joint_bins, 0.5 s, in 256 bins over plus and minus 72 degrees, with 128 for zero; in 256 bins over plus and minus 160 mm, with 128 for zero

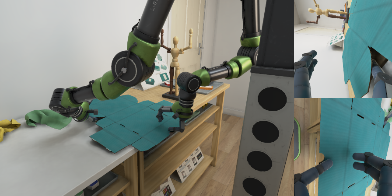R joints -61 -23 105 -2 -80 46, 286 -3 20, 66 17 -73, 71 19 68, 42, tips 0 -31 130, 12 29 130, -12 29 130. L joints 14 17 54 46 -76 -103, 583 129 90, 26 -96 -11, -3 10 -99, 126, tips 0 73 146, 12 -71 147, -12 -71 147. Torso joints 757. Base. Camera -169 694 436, 59 -74 -32, -79 -62 -1

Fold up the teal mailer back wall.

152 130 134 130 121 95 84 128 129 127 128 128 128 128 128 128 128 128 128 128 128 128 255 128 128 128 128 128 128 128 128 128 128 128 128 128
